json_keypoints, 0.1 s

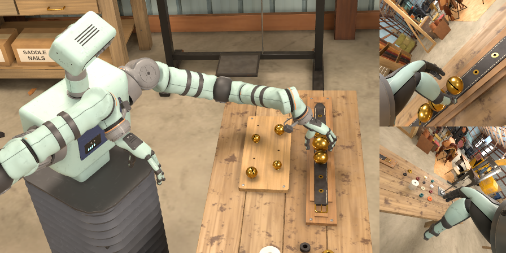R 438 -142 1178, 0 0 -100, 100 0 0, 81, tips 13 -10 103, 18 89 104, 3 90 105. L 603 458 883, 0 0 -100, -88 -47 0, 56, tips 12 -5 104, 18 -74 105, 3 -73 106. Base. Camera 1243 -840 2123, -53 58 -61, 79 61 -11
{"right": {"points": [438.2, -142.0, 1298.1, 387.6, -142.2, 1178.3, 488.2, -142.1, 1178.0], "thumb": [12.6, -10.3, 103.3], "index": [17.8, 89.0, 104.3], "middle": [3.4, 89.6, 105.3]}, "left": {"points": [602.8, 458.8, 1002.7, 569.6, 440.5, 882.6, 636.9, 476.3, 882.8], "thumb": [12.3, -4.7, 104.4], "index": [18.2, -73.6, 105.2], "middle": [3.0, -73.5, 105.5]}, "base": [0.0, 0.0, 0.000]}

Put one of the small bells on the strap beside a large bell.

{"right": {"points": [437.7, -141.6, 1298.3, 387.1, -141.9, 1178.4, 487.7, -141.8, 1178.2]}, "left": {"points": [566.3, 472.5, 1018.9, 532.8, 454.0, 898.9, 600.1, 490.0, 898.8], "thumb": [12.4, -4.8, 104.4], "index": [18.1, -73.8, 105.1], "middle": [3.1, -73.0, 105.5]}, "base": [-0.1, -0.1, 0.000]}
